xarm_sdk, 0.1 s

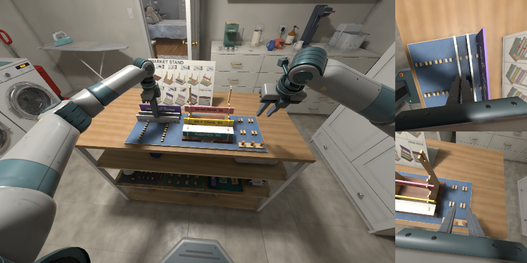R 632 -247 1026, 43 -1 -90, -1 -100 0, 32. L 732 278 907, -1 -1 -100, 100 -1 -1, 5. Base. Head 4 45. Camera 138 5 1391, 70 5 -71, 7 -100 0
right.set_servo_cartesian([631.7, -247.2, 1026.0, 179.7, -25.7, -0.3])
right.set_gripper_position(211)
left.set_servo_cartesian([731.8, 278.2, 906.6, -179.6, 0.3, 89.3])
left.set_gripper_position(32)
base.move(0.0, 0.0, 0.0)
head.move(4.0, 44.9)

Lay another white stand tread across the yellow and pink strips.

right.set_servo_cartesian([631.7, -247.2, 1026.0, 179.8, -25.7, -0.3])
left.set_servo_cartesian([731.1, 278.0, 929.4, -179.7, 0.3, 89.2])
left.set_gripper_position(0)
base.move(0.0, -0.1, 0.0)
